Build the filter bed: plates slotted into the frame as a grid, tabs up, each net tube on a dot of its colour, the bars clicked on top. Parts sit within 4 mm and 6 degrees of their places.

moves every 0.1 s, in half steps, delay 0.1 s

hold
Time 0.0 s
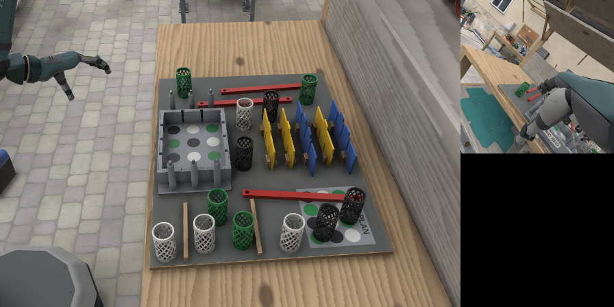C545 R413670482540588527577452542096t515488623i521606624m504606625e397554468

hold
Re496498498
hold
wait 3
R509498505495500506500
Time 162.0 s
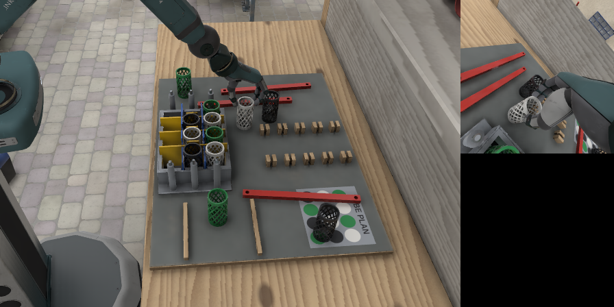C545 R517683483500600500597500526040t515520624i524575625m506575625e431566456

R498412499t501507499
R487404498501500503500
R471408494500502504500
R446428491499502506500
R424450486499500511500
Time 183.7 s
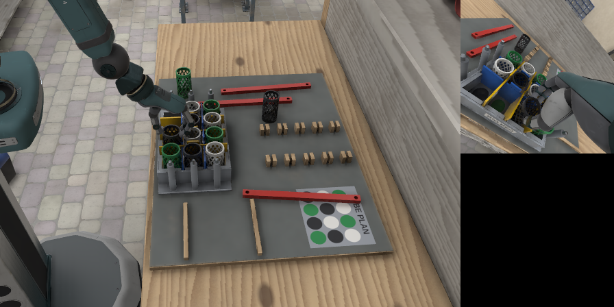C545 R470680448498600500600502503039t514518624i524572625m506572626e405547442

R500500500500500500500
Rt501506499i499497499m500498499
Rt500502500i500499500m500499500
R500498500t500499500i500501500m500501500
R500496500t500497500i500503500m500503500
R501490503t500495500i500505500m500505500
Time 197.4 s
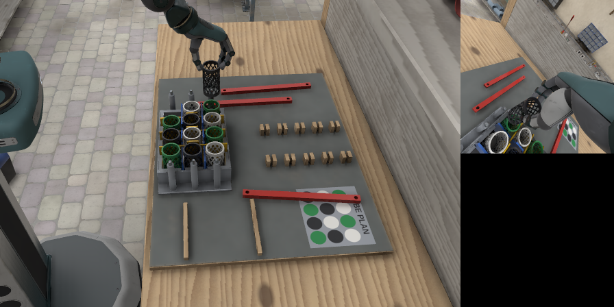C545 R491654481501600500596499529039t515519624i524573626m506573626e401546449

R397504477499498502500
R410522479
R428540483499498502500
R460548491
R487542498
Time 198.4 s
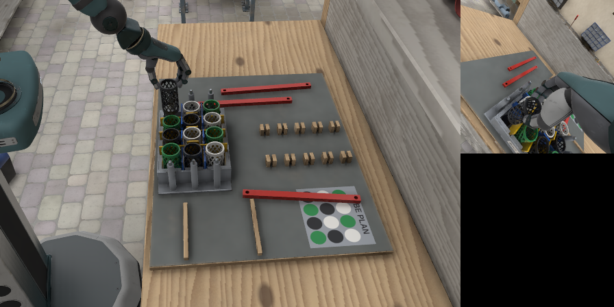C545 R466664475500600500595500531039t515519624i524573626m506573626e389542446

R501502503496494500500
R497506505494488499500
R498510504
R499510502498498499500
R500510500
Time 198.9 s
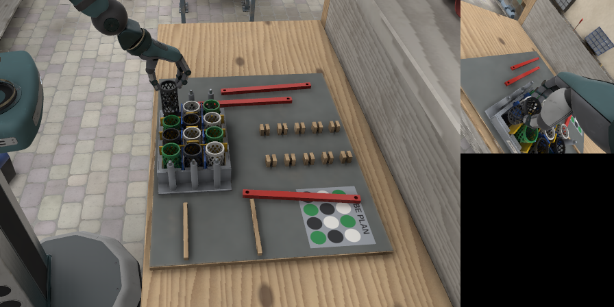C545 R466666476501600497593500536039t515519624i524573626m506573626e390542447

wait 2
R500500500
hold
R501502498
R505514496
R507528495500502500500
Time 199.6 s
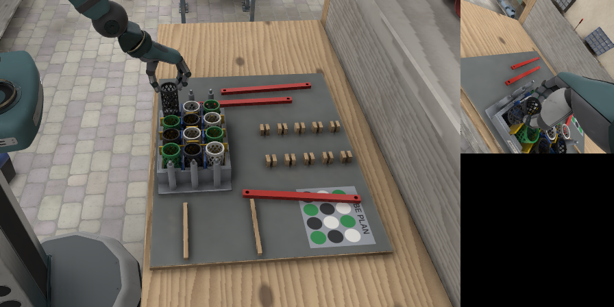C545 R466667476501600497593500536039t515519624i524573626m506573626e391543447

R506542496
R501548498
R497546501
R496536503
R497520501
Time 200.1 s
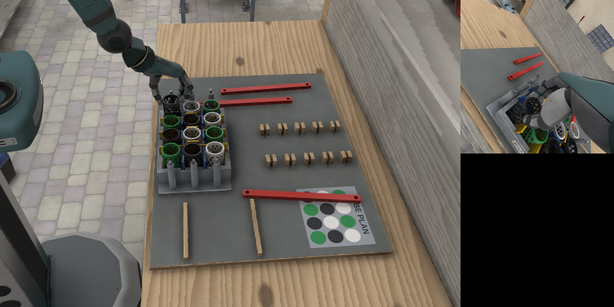C545 R467678475501600497594500535039t515519624i524573626m506573626e402547451

hold
R500500500
hold
Rt500506499i500497499m500496498
R500498500t500502500i500499500m500499500
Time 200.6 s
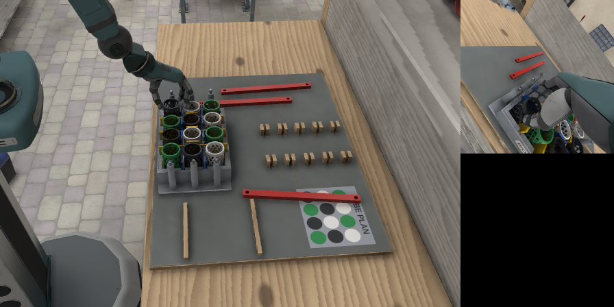C545 R467680475501600497594500535039t515519624i524573626m506573626e405548452

Rt500499500i500501500m500501500
R500496500t500497500i500504500m500504500
R500490500t500495500i500505500m500505500
R500470500t500492500i500509500m500508500
R503450504499500502500t500496500i500506500m500506500
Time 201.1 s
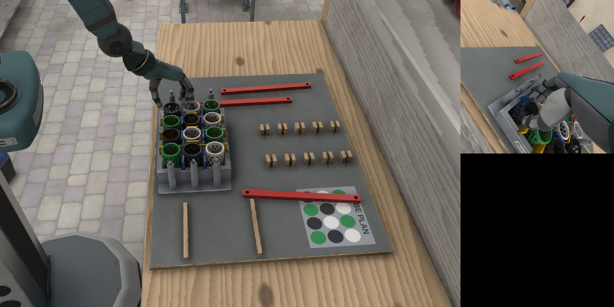C545 R467678475501600497594500535047t515515624i524577626m506577626e404547451

R523438521499500511500m500503500
R544440541499502520500
R567462561499506529500
R579486574498508535500
R583498578494510538500
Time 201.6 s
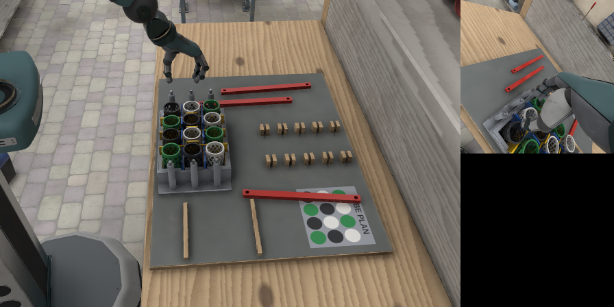C545 R477665485484599496593516533055t515512624i524582626m506582626e400546451

R581500579493512537500
R581498579492512534500
R582498578491512531500
R579500574490512529500
R573502569489512526500
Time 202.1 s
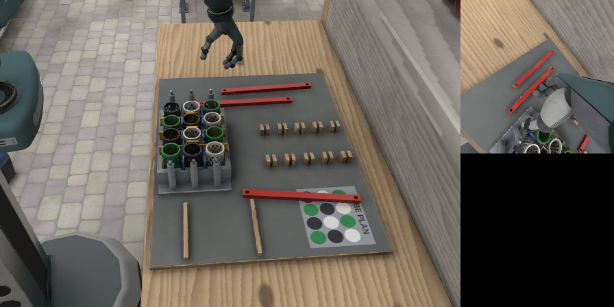C545 R498665506452587492585548520055t515512624i524582626m506582626e425563465

R552512551492510521500
R529520531495506511500
R513514514498504504500
hold
hold
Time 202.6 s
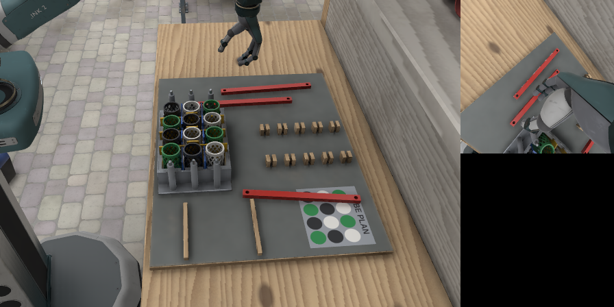C545 R507668515440580491579560511055t515512624i524582626m506582626e439586474

hold
hold
hold
R503498499
hold
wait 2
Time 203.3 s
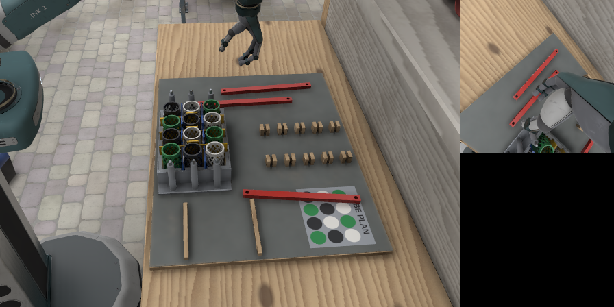C545 R508668515441580491579560512055t515512624i524582626m506582626e439587474

Rt514511500i497487500m498487500
Rt524527498i498483501m498481500
Rt522540491i498470492m498478497
Rt517535489i499471490m500477494
Rt511523490i498472487m501483494
Ri498480486
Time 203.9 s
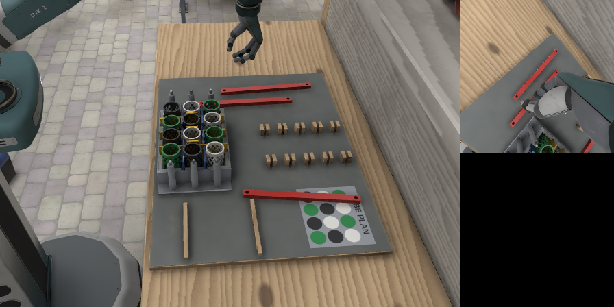C545 R508668515441580491579560512000t539546619i522553620m504558624e439587474

Ri498487488
Ri499493490
Ri499496491
Ri500497491
Ri500498491
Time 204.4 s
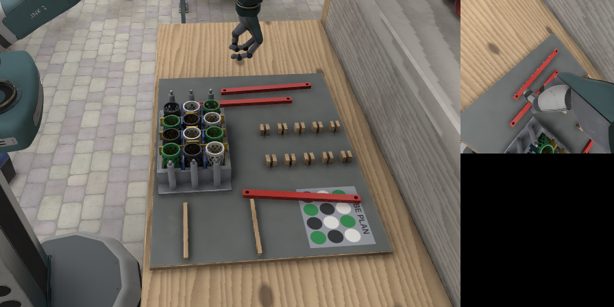C545 R508668515441580491579560512000t546556613i519531603m505548620e439587474

Ri500499491
Ri500500491 B501500500
Ri500500491 B509500500
Ri500501491 B524500500
Ri500502492 B539500500
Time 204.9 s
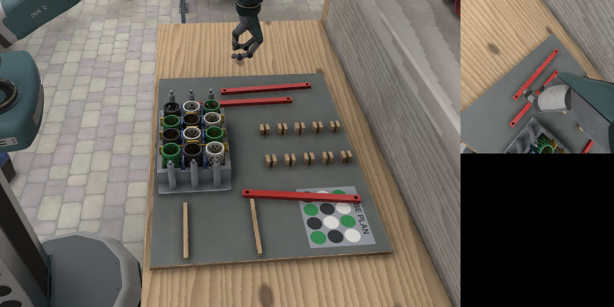C545 R508668515441580491579560512000t546557613i519529588m505548620e441587475

Ri500502492 B549500500
Ri500503492 B549500500
Ri501503492 B541500500
Ri501504493 B528500500
Ri501504493
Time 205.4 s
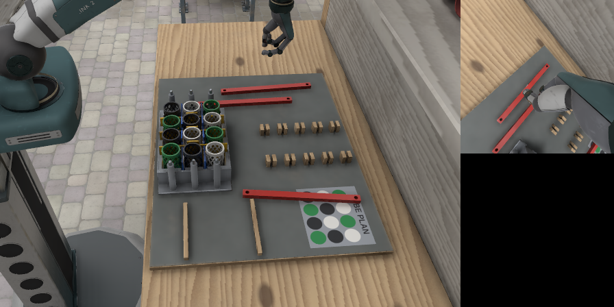C545 R531668522440580491579560512000t547557613i519533575m505548620e463587481

Ri501505493
Ri501505493
Ri501505494
hold
hold
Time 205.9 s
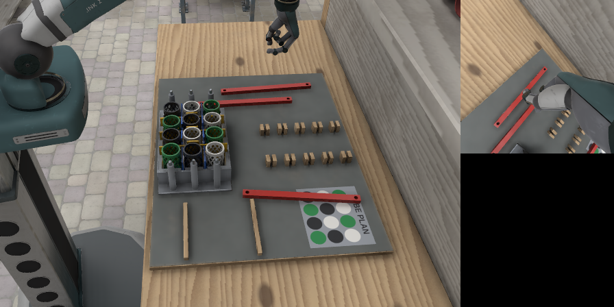C545 R534668522441580491579560512000t547556613i521540565m505548620e465586481

hold
R498524499t500497501
R500552500
R498574499
R499584497
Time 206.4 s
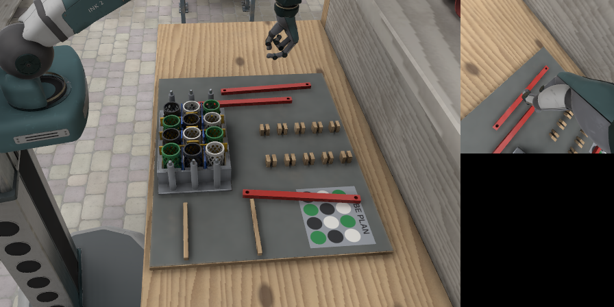C545 R534673522440580491579560512000t547555614i521542564m505548620e466588482

R497592496
R496590498
R498578499
R498566499
R500548500t500499500
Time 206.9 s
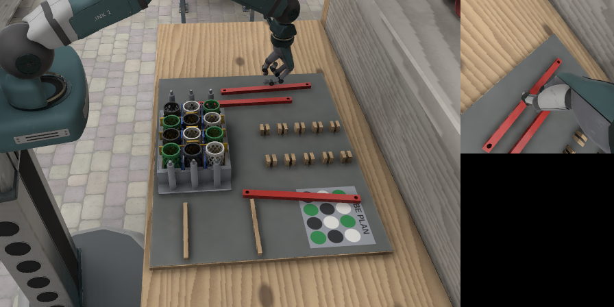C545 R533696522440580491579560512000t547554614i521542564m505548620e470599484

R500532500
R500518500
hold
hold
hold
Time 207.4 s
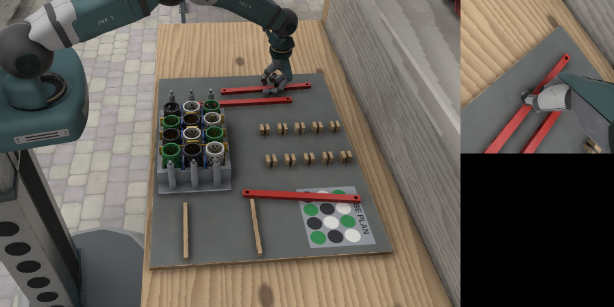C545 R533704522441580491579560512000t547553614i521542564m505546619e471604484

Rt494504500
hold
Rt494503500
Rt494502500
Rt494500501
Rt494499501
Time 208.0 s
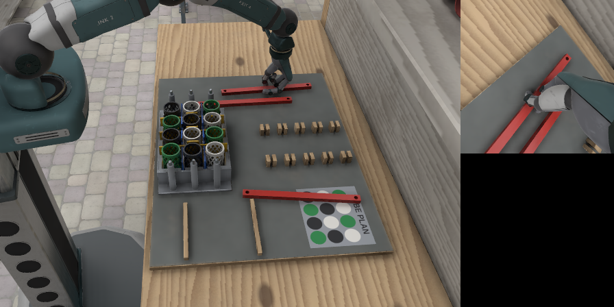C545 R533704522441580491579560512000t539556614i521542564m505546619e471604484

Rt494498501
Rt494498501
Rt494499501
Rt495501500
Rt496503499
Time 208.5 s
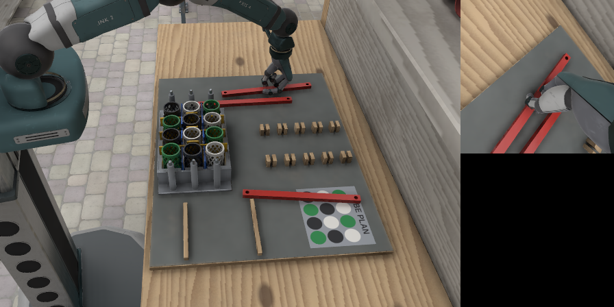C545 R533704522441580491579560512000t535555615i521542564m505546619e471604484

Rt496504499
R498498499t496505498
R498482499
R498460499
R501440498
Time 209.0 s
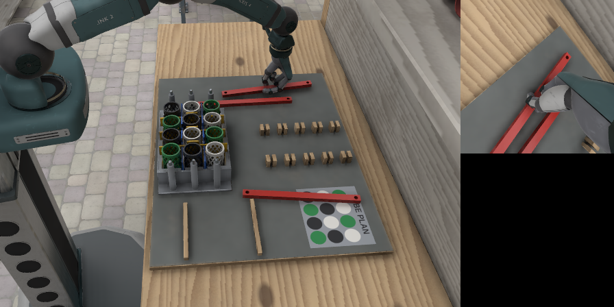C545 R533701522441580491579560512000t535557614i521542564m505549620e471602484

R501428498
R500412500
R498402499
R493400487500492500500
R486408475500484500500
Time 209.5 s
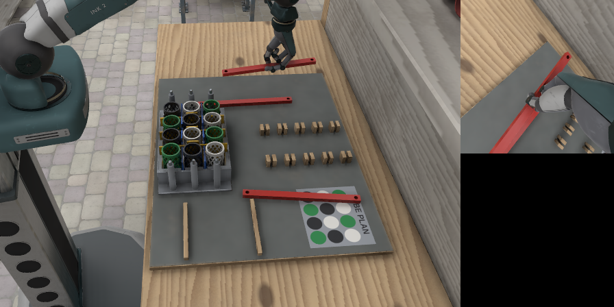C545 R533679521441580491579560512000t535557614i521542564m505549620e467591482

R478440460501474498500
R472476450501466498500
R469496446501464498500
R469500446499464497500
R469500446499464497500
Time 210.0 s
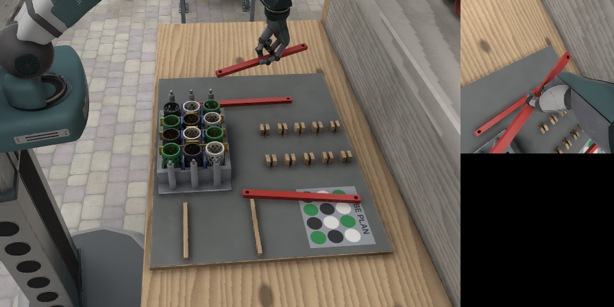C545 R526669509447582476574558534000t535557614i521542564m505549620e460575476

R470498444499464497500
R468498443499464497500
R467500445499464497500
R467500445499462497500
R467500445499464497500
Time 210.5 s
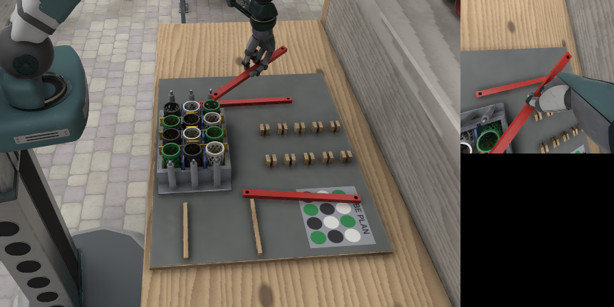C545 R518669493461583460560556557000t535557614i521542564m505549620e453564469

R467500445497464496500
R468498443497464496500
R466498442497464496500
R466500442497464496500
R465500442497464496500
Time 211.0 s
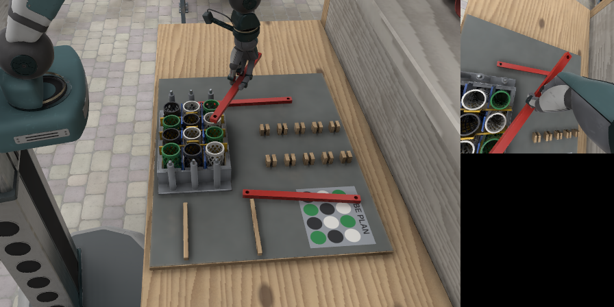C545 R510669478480583448540555573000t535557614i521542564m505549620e445556462

R465498442497464496500
R464498439496464495500
R464500439495464497500
R466500440495466497500
R469504446495470497500
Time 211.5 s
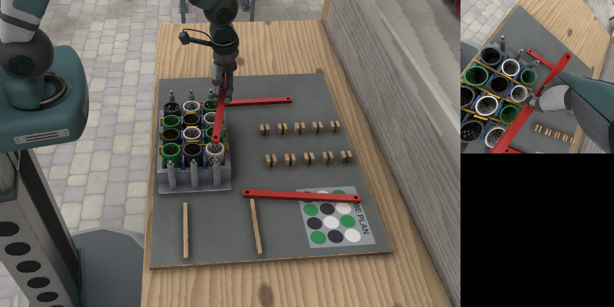C545 R501669462502582442516557581000t535557614i521542564m505549620e436550456

R478518464496480498500
R489528481498490499500
R497522492
hold
hold
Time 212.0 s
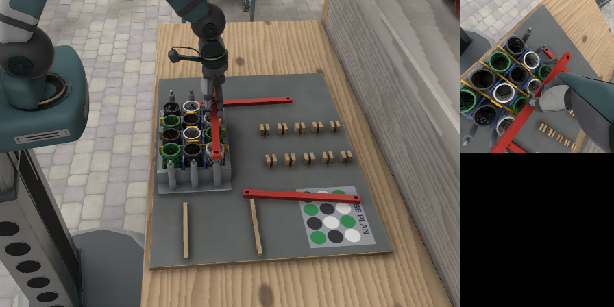C545 R497673455511580441506558581000t535557614i521542564m505549620e434549453

hold
R500500500501498498500
R498502499500498496500
R496502498500498496500
R497502496500498496500
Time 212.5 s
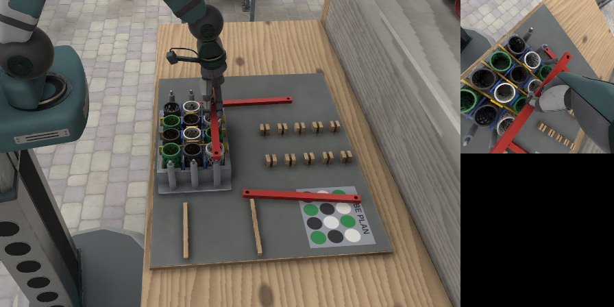C545 R497674455513580442507558581000t535557614i521542564m505549620e434548453

hold
hold
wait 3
R499500502
hold
hold
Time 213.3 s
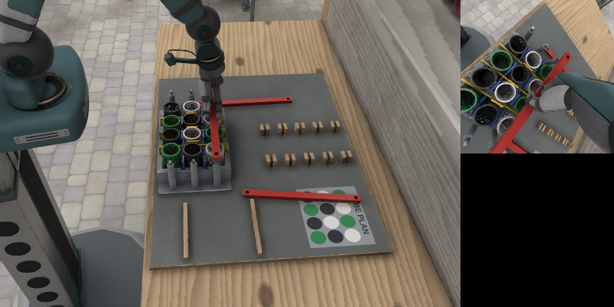C545 R496674455515580442507558581000t535557614i521542564m505549620e433548453

hold
R500502500
R501506498
R501510498
R500510500
R500510500
R500510500
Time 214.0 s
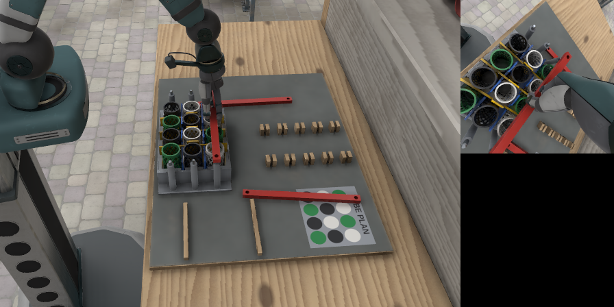C545 R497676454515580442507558581000t535557614i521542564m505549620e434549453

R500510500
R500510500
R500510500
R500510500
R500508500
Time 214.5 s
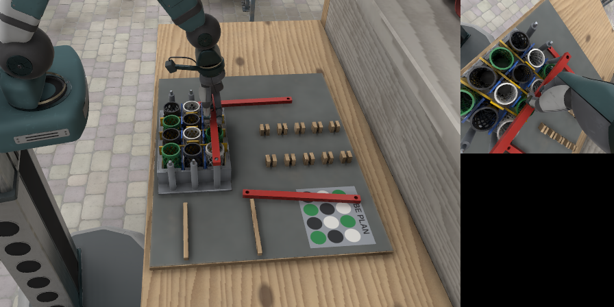C545 R497679454515580442507558581000t535557614i521542564m505549620e437550453

hold
hold
Rt503491504m500499500
Rm500499500
Rt503491504m500501500
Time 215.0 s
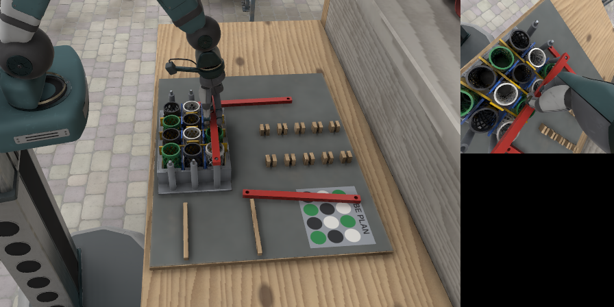C545 R497680454515580442507558581000t536555615i521542564m505549620e437550454

R498500499t503491504m500501500
Rt503498501
Rt503501499
hold
Rt502503499
Rt502502499
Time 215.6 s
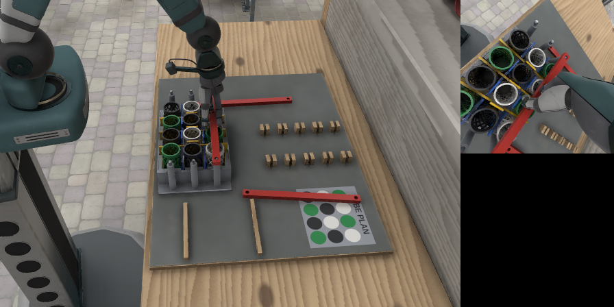C545 R497680454515580442507558581000t541549618i521542564m505549620e437550454

hold
Rt502500499
hold
R500496500t506500499
R501476498
R505456496500504500500
R516450486502518501500t501501499m500499500
R532456476504530502500t499504498
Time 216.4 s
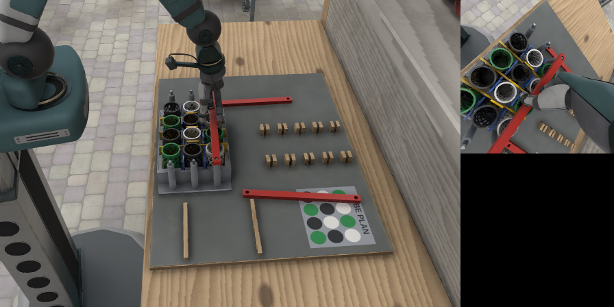C545 R497675454514580442508558581000t548550616i521542564m505550620e434548453

R542476470503534504500t499505498
R542492465504536505500t499505498
R541500465504538505500
R541500467503538504500
R541500467503536504500
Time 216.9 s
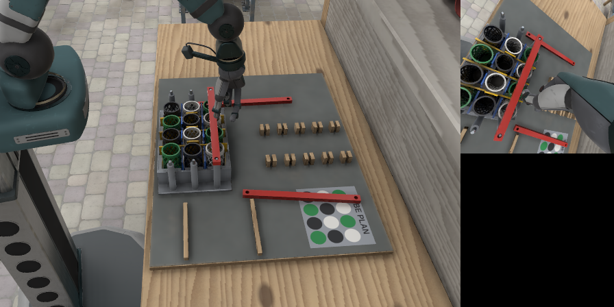C545 R506669446493582443531556577000t547555614i521542564m505549620e438550450

R542500465504536502500
R542500465504536502500
R542500465503536504500t500501500
R541502467503536504500
R542502465503538504500
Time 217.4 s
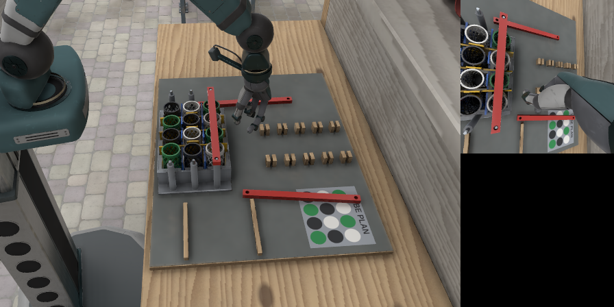C545 R516669438472583452554555564000t547556614i521542564m505549620e448556446

R542500465504538502500
R542500465504536502500
R541500467503536504500
R542500465503536504500
R542500465501536503500
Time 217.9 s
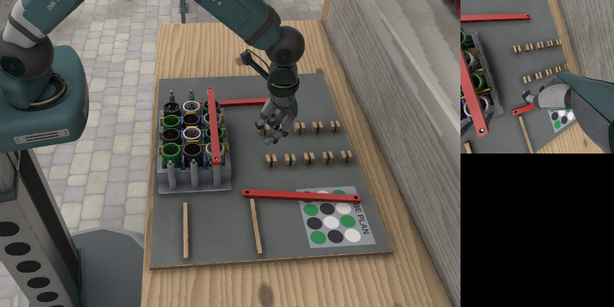C545 R527669429454583467571556543000t547556614i521542564m505549620e457564440

R542500465501538503500
R544500466501538503500
R545500465501536503500
R545502465501536503500
R542506465501536503500
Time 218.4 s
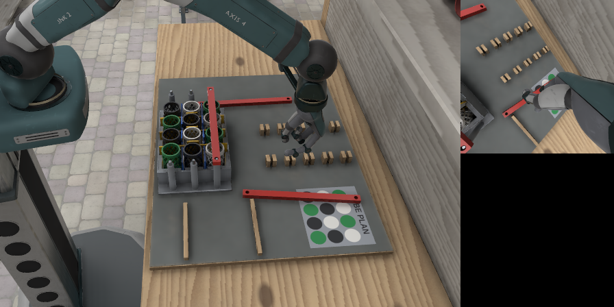C545 R538669421443581486579558517000t547557614i521542564m505549620e465575435

R538532470501532503500
R532562476501526503500
R521584486500516500500
R507590495
R500574500
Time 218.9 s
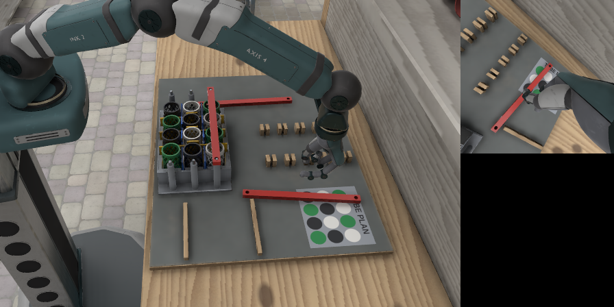C545 R547681414440580503580560497000t547557614i521542564m505549620e474592429

R499552502500500500500
R500526500
R500508500
hold
hold
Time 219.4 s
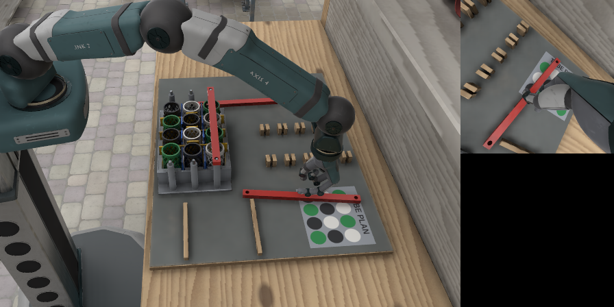C545 R547693414440580503580560496000t547557614i521542564m505549620e476599429

hold
hold
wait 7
R500518500t500496501
R499536502
R499542502
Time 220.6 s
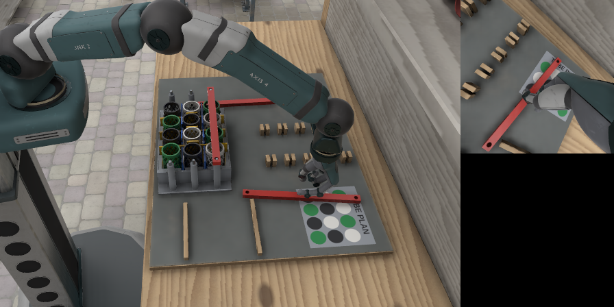C545 R547695414440580503580560496000t547555614i521542564m505549620e476599429

R500538500
R500532500
R502524501
R500514500
hold
